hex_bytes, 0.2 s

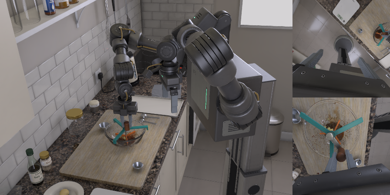R -139 893 1361, 0 100 0, 99 0 -14, 26. L 57 599 1055, 0 100 0, -21 0 98, 110. Base. Camera 1063, -2 48 88, 100 5 0

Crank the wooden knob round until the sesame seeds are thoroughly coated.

800800800800800800FEF800800800800800800000800800800
